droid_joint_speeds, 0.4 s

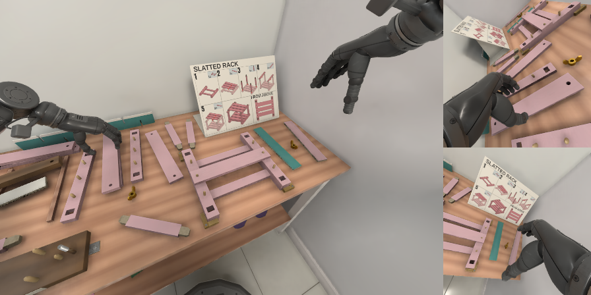R joints 128 68 -78 109 -92 95 -140, 467 -327 1088, 0 0 -100, 100 0 0, 96, tips 15 -12 123, 21 106 124, 4 106 125, -13 107 122, -28 104 102. L joints 92 48 -74 62 113 -77 -61, 607 302 856, 0 -1 -100, -30 95 -1, 58, tips 15 -10 124, 21 -84 125, 4 -83 125, -12 -84 122, -27 -86 110. Torso joints 178. Base. Camera 165 -15 1261, 69 -14 -71, -17 -99 3

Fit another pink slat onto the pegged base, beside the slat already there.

[0.00, 0.00, 0.00, 0.00, 0.00, 0.00, 0.00, 0.00, 0.000, 0.000, 0.000, 0.000, 0.000, 0.000, 0.000, 0.000, 0.000, 0.000, 0.000, 0.000, 0.000, 0.000, 0.000, -0.03, -0.01, 0.01, -0.04, 0.00, 0.00, -0.06, 0.39, 0.000, 0.000, 0.000, 0.000, 0.000, 0.000, 0.000, 0.000, 0.000, 0.000, 0.000, 0.000, 0.000, 0.000, 0.000, 0.000, 0.000, 0.000, 0.000]
